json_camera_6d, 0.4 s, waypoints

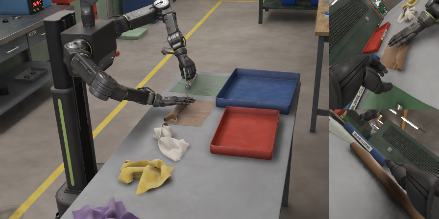R 74 11 2184, 57 73 37, 82 -53 -22, 25, tips 47 87 63, 22 121 81, 3 129 86, -15 121 82, -34 105 70. L 106 -160 2308, 8 92 38, -49 -29 82, 26, tips 13 -20 104, 17 -58 105, 4 -58 105, -11 -59 102, -23 -61 92. Base. Camera 1757, -5 -90 -43
{"right": {"position": [0.074, 0.011, 2.184], "rotation": [-0.035, -0.424, 0.905, 0.820, -0.530, -0.217], "gripper": 0.025, "thumb": [0.047, 0.087, 0.063], "index": [0.022, 0.121, 0.081], "middle": [0.003, 0.129, 0.086], "ring": [-0.015, 0.121, 0.082], "little": [-0.034, 0.105, 0.070]}, "left": {"position": [0.106, -0.160, 2.308], "rotation": [-0.871, 0.251, -0.423, -0.485, -0.294, 0.824], "gripper": 0.026, "thumb": [0.013, -0.020, 0.104], "index": [0.017, -0.058, 0.105], "middle": [0.004, -0.058, 0.105], "ring": [-0.011, -0.059, 0.102], "little": [-0.023, -0.061, 0.092]}, "base": [0.000, 0.000, 0.000]}

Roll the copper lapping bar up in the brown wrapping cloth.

{"right": {"position": [0.034, 0.023, 2.153], "rotation": [-0.036, -0.452, 0.891, 0.821, -0.522, -0.231], "gripper": 0.025, "thumb": [0.048, 0.087, 0.063], "index": [0.022, 0.121, 0.081], "middle": [0.003, 0.129, 0.085], "ring": [-0.015, 0.121, 0.081], "little": [-0.034, 0.104, 0.071]}, "left": {"position": [0.095, -0.143, 2.286], "rotation": [-0.802, 0.296, -0.518, -0.569, -0.116, 0.814], "gripper": 0.026, "thumb": [0.013, -0.020, 0.104], "index": [0.017, -0.058, 0.105], "middle": [0.004, -0.059, 0.105], "ring": [-0.011, -0.059, 0.102], "little": [-0.023, -0.060, 0.092]}, "base": [0.000, 0.000, 0.000]}
